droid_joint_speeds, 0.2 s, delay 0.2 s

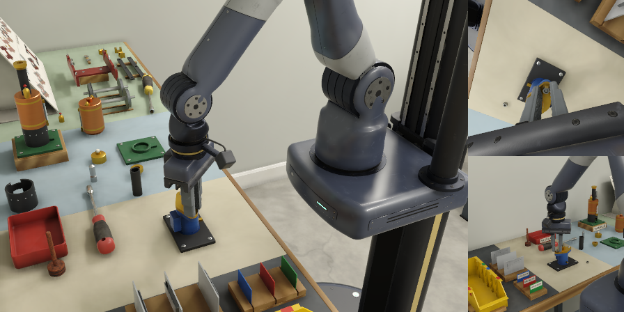R joints -5 33 106 0 42 -129, 429 33 944, -1 0 -100, 72 69 -1, 16. Torso joints 563. Base. Camera 667 758 1519, -35 -78 -52, -91 40 0

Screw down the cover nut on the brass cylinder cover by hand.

[0.00, 0.00, 0.00, 0.00, 0.01, 0.00, 0.98, 0.000, 0.000, 0.000, 0.00]
